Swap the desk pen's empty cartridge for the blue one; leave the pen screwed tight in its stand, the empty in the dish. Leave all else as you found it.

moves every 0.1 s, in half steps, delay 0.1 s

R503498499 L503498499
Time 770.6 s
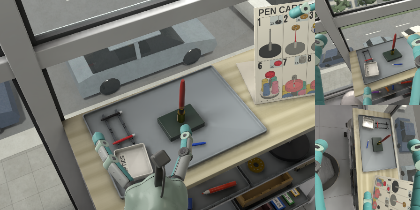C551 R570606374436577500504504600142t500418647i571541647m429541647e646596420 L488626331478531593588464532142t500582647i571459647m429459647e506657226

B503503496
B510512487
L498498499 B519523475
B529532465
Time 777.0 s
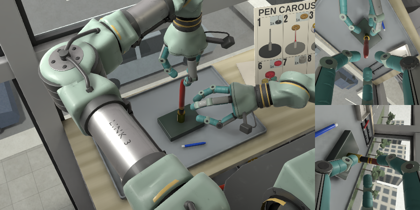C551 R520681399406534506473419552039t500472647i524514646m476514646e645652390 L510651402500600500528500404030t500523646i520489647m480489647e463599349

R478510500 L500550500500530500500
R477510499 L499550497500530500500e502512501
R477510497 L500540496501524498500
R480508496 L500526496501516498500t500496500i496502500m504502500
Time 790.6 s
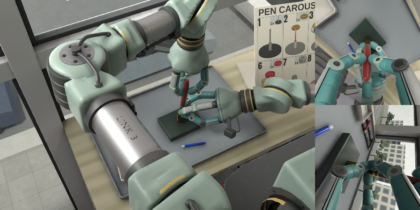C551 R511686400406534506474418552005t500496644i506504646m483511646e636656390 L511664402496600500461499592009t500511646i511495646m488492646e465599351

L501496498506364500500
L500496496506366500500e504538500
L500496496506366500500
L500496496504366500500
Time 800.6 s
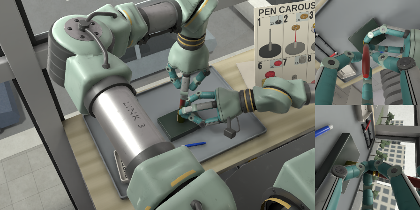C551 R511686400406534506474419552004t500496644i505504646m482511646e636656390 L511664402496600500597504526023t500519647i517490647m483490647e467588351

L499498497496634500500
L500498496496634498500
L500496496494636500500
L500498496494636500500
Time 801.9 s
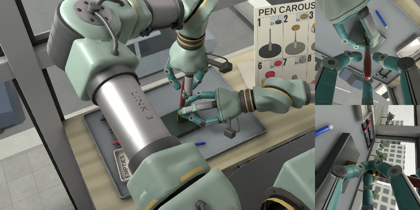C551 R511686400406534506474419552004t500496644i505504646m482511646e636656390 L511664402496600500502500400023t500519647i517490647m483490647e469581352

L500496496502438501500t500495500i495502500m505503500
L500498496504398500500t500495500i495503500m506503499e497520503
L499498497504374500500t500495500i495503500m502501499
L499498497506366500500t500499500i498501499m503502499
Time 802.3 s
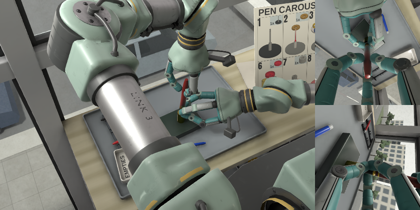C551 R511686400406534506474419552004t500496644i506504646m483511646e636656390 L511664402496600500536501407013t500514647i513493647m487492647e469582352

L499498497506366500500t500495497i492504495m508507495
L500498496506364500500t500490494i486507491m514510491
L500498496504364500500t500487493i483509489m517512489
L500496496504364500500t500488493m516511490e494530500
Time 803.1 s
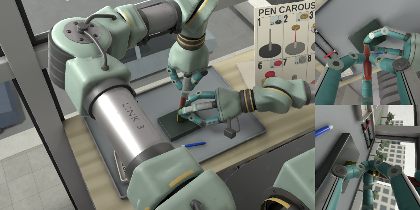C551 R511686400406534506474418552004t500496644i506504646m483511646e636656390 L511664402496600500585503552009t500512646i511494646m489493646e466590351

L500496496504364500500
L500496496504364500500
L500498496506366502500
L502498496506366502500
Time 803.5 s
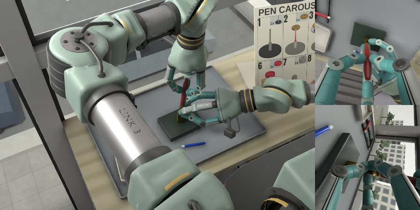C551 R511686400406534506474419552004t500496644i506504646m483511646e636656390 L511663402497600500514501599009t500512646i511494646m489493646e465594351

L502498496506366500500
L499498497504364500500e502538501
L499498497504364500500
L499498497504364500500
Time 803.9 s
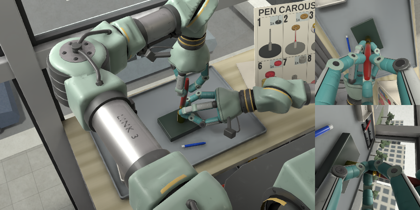C551 R511686400406534506474419552004t500496644i506504646m483511646e636656390 L511663402496600500433497574009t500512646i511494646m489493646e465599351

L502496496506366500500i484507491
L500494496506366500500
L500492496506366500500
L499494497504364500500
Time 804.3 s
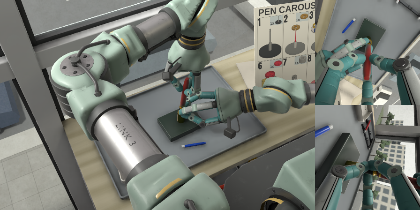C551 R511686400406534506474419552004t500496644i506504646m482511646e636656390 L511663402496600500400496496009t500512646i511494646m489493646e465605351

L501494498504364500500e511540500
L502494496504368500500
L500494496504382500500
L500494496504398502500
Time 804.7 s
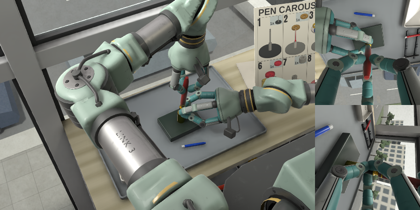C551 R511686400406534506474419552004t500496644i506504646m482511646e636656390 L511662402496600500439498421009t500512646i511494646m489493646e466612350

L499496497504412502500e515538500
L499496497502442501500
L500498496
L500496496500494500500
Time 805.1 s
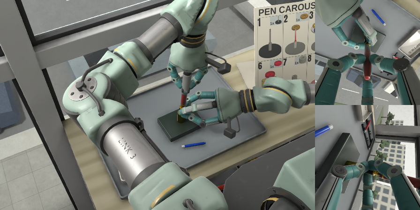C551 R511686400406534506474419552004t500496644i505504646m482511646e636656390 L511662402496600500493499400009t500512646i511494646m489493646e468618350

hold
hold
L499488497500510500500
L501474498500522500500
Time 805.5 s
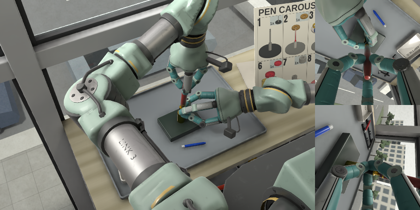C551 R511686400406534506474419552004t500496644i506504646m482511646e636656390 L511662402496600499495499400009t500512646i511494646m489493646e468618350

L501454498500540500500
L502438496498554499500
L500424496498564499500
L502422501498568499500
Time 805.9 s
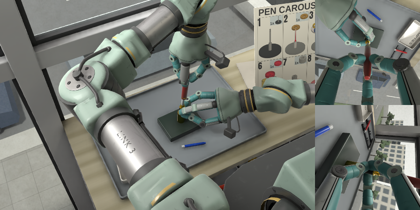C551 R511686400406534506474419552004t500496644i505504646m482511646e636656389 L511653402496600500468499405009t500512646i511494646m489493646e468612351

L512432518498562499500
L526450541498552499500
L544476570498532499500
L553504591499514497500
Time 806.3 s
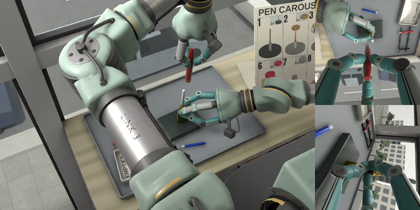C551 R511686400406534506474419552004t500496644i505504646m482511646e636656389 L514642407496600500435498424009t500512646i511494646m489493646e470599354

L556534595
L548562583
L532590552503498499500e577540523
L514610523503498497500
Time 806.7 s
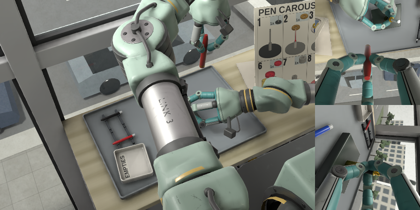C551 R511686400406534506474419552004t500496644i505504646m482510646e636656389 L524650425498600499433497426009t500512646i511494646m489493646e490598363

L502620505
L499618497502500496500
L500600496
L500578496
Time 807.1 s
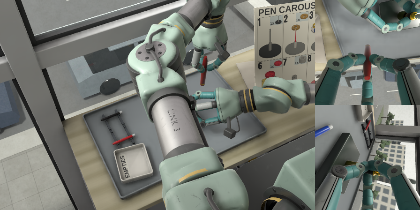C551 R511686400406534506474419552004t500496644i505504646m482511646e636656389 L525672427500600499433499426009t500512646i511494646m489493646e495610363

L500554496
L498538495
L498524495
L500514496
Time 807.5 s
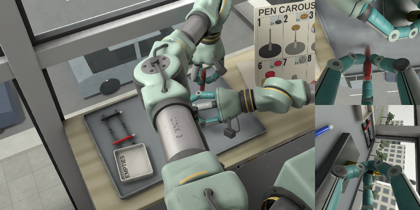C551 R511686400406534506474419552004t500496644i505504646m482510646e636656389 L525683427500600500433499426009t500512646i511494646m489493646e497618362

hold
L500498496
hold
hold
hold
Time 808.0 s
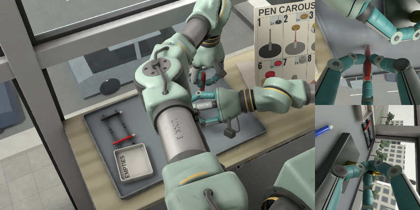C551 R511686400406534506474419552004t500496644i505504646m482510646e636656389 L525684427500600500433500426009t500512646i511494646m489493646e497619362

L500500496
L500504496t500491495i488506493m512507493
L500506496t500497499i496502498m504503498
Lt500501500i501500500m499500500
Lt500502500i502499500m498499500
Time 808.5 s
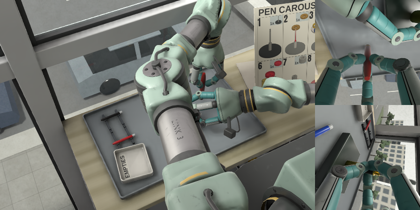C551 R511686400406534506474419552004t500496644i505504646m482510646e636656389 L526685427500600500433500426010t500512646i511494646m489493647e498620362

L500500496t500503500i503498500m497499500
R496498498 L500486496t500504500i503498500m496498500
R496498500 L500466496t500504500i503498500
R495496502 L498436495
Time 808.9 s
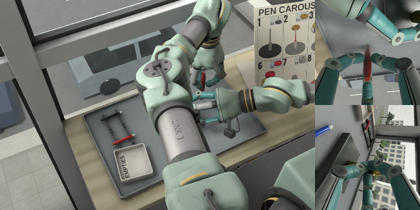C551 R511686400406534506474419552004t500496644i505504646m482510646e636656390 L526685427500600500433499426016t500516646i514492646m486492647e498620362

R497498503 L497418492
R496498505 L485408479
R493498506 L471410460499500502500t500501501
R492500508 L451426434498500504500
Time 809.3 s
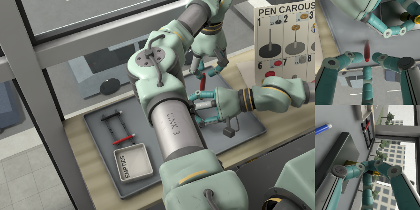C551 R511686400406534505474419552004t500496644i505504646m482510646e635655390 L525672426499600500433500426021t500518646i516491646m484491647e493612362

R492500510 L439450416498500506500i501500501
R491500511 L436470413495500507500
R493500512 L445480423496500505500
L463496448496500505500
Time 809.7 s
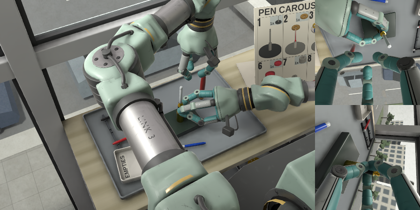C551 R510686401406534505474419552004t500496644i505504646m482509646e634654391 L515661412496600500433497426022t500519647i516491647m484491647e475606356

L479510472
L494512489
L498506495
L499500497
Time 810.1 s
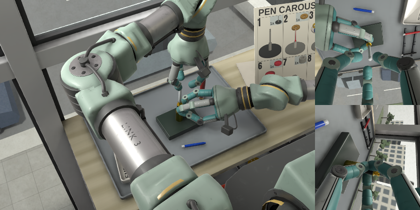C551 R510686402406534505474419552004t500496644i505504646m482509646e634654392 L510661405494600498433494426022t500519647i517491647m484491647e468606353

hold
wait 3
L500498500
hold
hold
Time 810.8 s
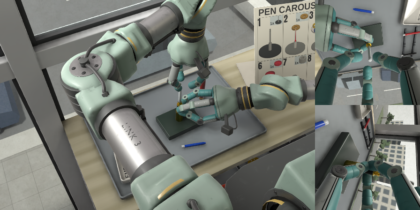C551 R510686402406534505474419552004t500496644i505504646m482509646e634654392 L510662405494600498433494426022t500519647i517491647m484491647e469606353

L498498499
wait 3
L494500500495500496500
L491504501491498490500
L489516500489498489500
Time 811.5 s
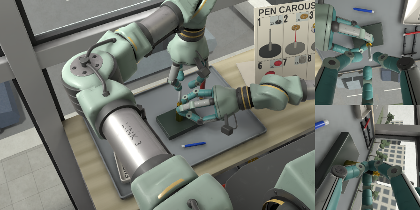C551 R510686402406534505474419552004t500496644i505504646m482509646e634654392 L510662406495600497433494426022t500519647i517491647m484491647e469606353

L491526496490500492500
L493530495
L497526497
L499518497
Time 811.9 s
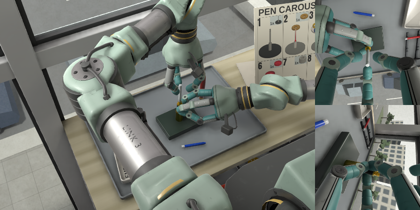C551 R510686402406534505474419552004t500496644i505504646m482509646e634654392 L509666405500600491433493426022t500519647i517491647m484491647e469609352

hold
hold
Lt500495500i495502500m504502500
Lt500494500i495503500m505503500
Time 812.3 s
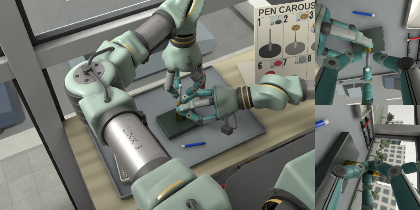C551 R510686402406534505474419552004t500496644i505504646m482509646e634654392 L509669405500600491433493426022t500519647i517491647m484491647e469611352

Lt500494500i494503500
Lt500494500i494503500m505503500
Lt500494499i494503499m501500499
Lt500494499i494503499
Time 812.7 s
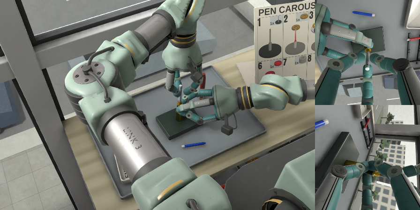C551 R510686402406534505474419552004t500496644i505504646m482509646e634654392 L508669405500600491433493426011t500513647i511494647m487493647e469611352

Lt500495500i494503499
Lt500496501i496503500
Lt500497498i494504496m507504497
Lt500488491i484510487m519511488
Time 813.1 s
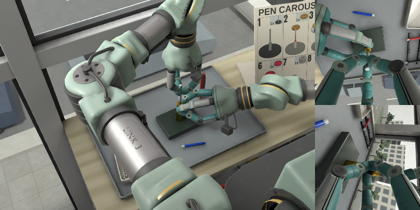C551 R510686402406534505474419552004t500496644i505504646m482509646e634654392 L508669405500600491433493426004t500507647i506496647m487492647e469611352

L499498497t500480484i474516476m529517478
Lt500478484i473516475m531517476
R497500503501500498500 Lm530517476
Lt500484490i480511484m524514483
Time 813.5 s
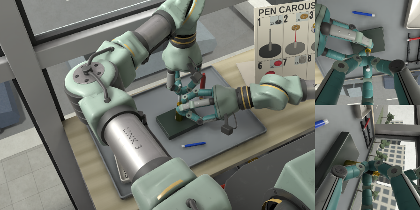C551 R510686402406534505474419552004t500496644i505504646m482509646e634654392 L508669405500600491433493426000t500505645i504498645m488493646e469611352

Lt500486491i482510486m521513485
hold
hold
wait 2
L498494495
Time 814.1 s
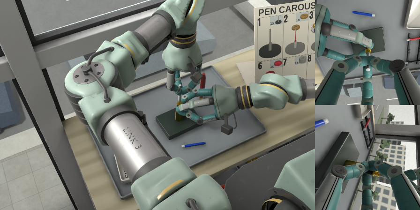C551 R510686402406534505473419552004t500496644i505504646m482509646e634653392 L509669405500600491433493426000t500506645i504498645m489493646e469611352

hold
hold
L499494497
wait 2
R500502500 L501488498
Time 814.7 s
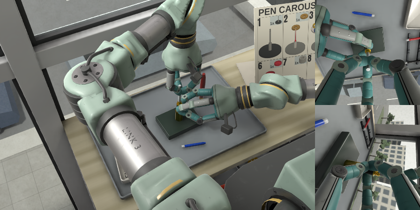C551 R510686402406534505473419552004t500496644i505504646m482509645e634653392 L508669405500600491433493426000t500506645i504498645m489493646e469611352

R498502499 L500480500i481509487m521514485
R499502497 L500472500t500484490i480509485m523515483
L498468499t499482488i477511482m526516480
L500466500t499479486i475513479m529517477
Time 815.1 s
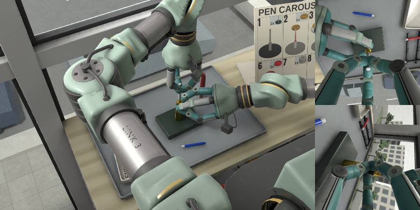C551 R510685402406533505474418551004t500497644i505505646m482511646e634653392 L508667405500600490433493426000t500506645i504497645m488494646e469610352

L498466499i474513478m530518476
L498474499t499484490i480510485m524515483
L498474499t499486491i482509487m522514484
L498474499t499485491
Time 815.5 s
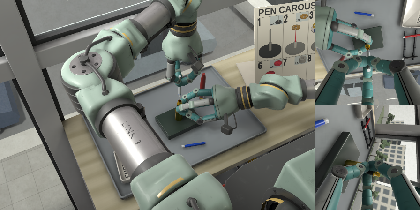C551 R510686402406534505473419552004t500497644i505505646m482510646e634654392 L508661406500600491433493426000t500506645i503497645m488494646e469606353

L498474499t499485491i483509487e505490504
L499476497e505492504
L499480497e507496505
L499486497e505492504
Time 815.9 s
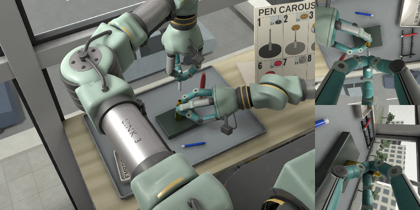C551 R510686402406534505473419552004t500497644i505505646m482510646e634654392 L508656406500600491433493426000t500506645i504498645m488494646e469604353

L499492497e504500502
L499498497e502498501
Le502498501
hold
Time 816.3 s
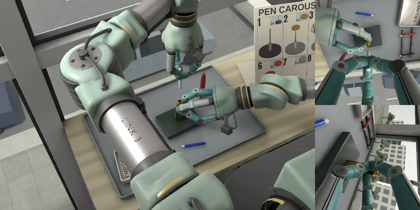C551 R510686402406534505473419552004t500497644i505505646m482510646e634654392 L508655406500600491433493426000t500506645i504497645m488494646e469603353

hold
R499500497t500521486i471482474m529484480 L493500491503494497500t499486492i484507490m520513486
Rt500508496i489493493m511494495 L486506481507488494500t499488493i487506492m518512488
R499502497t500499500i501500500m499500500 L473516467514478488500t499490494i489505493m516511489
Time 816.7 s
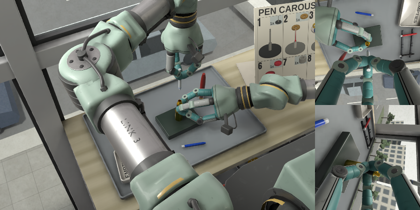C551 R510686402406534505473419552005t500497644i505505646m482510646e634654392 L508656406501600492435495425000t500506645i504497645m488494646e468603353

Rt500498500i501501500m499501500 L461524453520470482500t499491495i490504494m515510490
Rt500496500i502501500m498501500 L446534437526460474500t499491495i491503495m514510491
Rt500499500i499499499m502499499 L437540426527452466500t499491495i492503495m514509491
R508498497t500493501i504501499m498501499 L433544420528448459500t499492496i492503496m514509492
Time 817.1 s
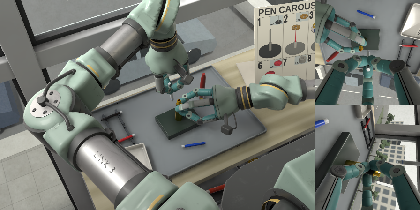C551 R510686402406534505473419552010t500496643i508507647m478512646e634654392 L501661397514599507452513413001t500506645i504497645m488494646e454614340

R519492497t500485503i508503500m496503500 L433544420526448459500t499492496
R536482497t500481503m495504500 L437542422522452457500t499492496m515510491
R551474497t500482503m498502500 L443538429519456458500t499492496i493502496m514509491e486602336
R551468502499500491500t500494501i503501500m502499500 L447538430517458455500t499493496e513604339
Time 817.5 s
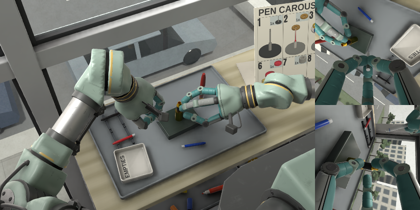C551 R514685402406535505473419552027t500481646i514509647m475514646e637653392 L488669384534589531489536407001t500507646i505497646m488494646e441636309

R541466506499500476500t500502501m505497501 L445542430515458452500t499493496e534598341
R526464511499500461500m506497500 L449548435514462452500t499491495i492503495m515510490e549590356
R518466514498500452500t500503500m506497500 L458554450511466453500t499490494i490503494m517511489e566586389
R515464517497500449500m505497500 L474552470508474460500t499492495i492502495m515510490e565570427
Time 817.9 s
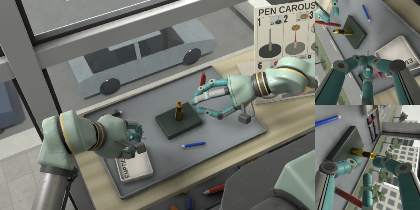C551 R521679403414550505460425552026t500480647i516510647m479512647e642643396 L479677372549572549525542413001t500507645i505498645m488494646e445654279

R514464519496500446500 L487542484505482472500t499490495i490503495m516510490
R513462516496500446500 L496524494504490486500t499493496i494501497m513508492
R513462516496500446500 Lt499493496
R513462516496500446500 L503500497500498500500t499493496m513509492
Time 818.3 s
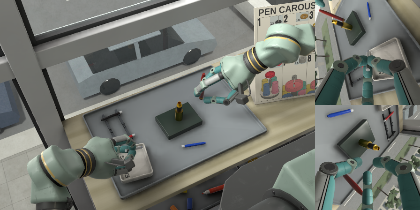C551 R524674407435576504437444554022t500481647i516510647m483510647e634626408 L476684370554562557542540418001t500506645i505497646m488494646e455664268

R512462518496500446500 Lt499493496m514509491
R510462517497500445500 Lt499493496
R510464517499500445500 L501498498500500500500t499493496
R510464517498500447500 Lt499493496
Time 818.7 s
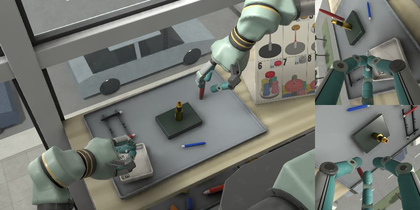C551 R527668410465594502422470555022t500481647i516510647m483509647e619608414 L477684369554562558542540418001t500506645i505497646m488494646e455664268

R511466515497500451500e410436497 Lt499493496
R510470513497500460500 Lt499493496
R508480508499500471500 Lt499493496i494501497m514510491
R507488505501500483500 Lt499493496
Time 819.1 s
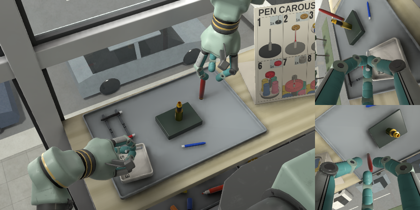C551 R529662413494600500416495555022t500481647i516510647m483509647e604595414 L476684369554562557542539418001t500506645i505497646m488494646e455665268

R506494502499500491500 Lt499493496
Lt499493496
Lt499493496
Lt499493496
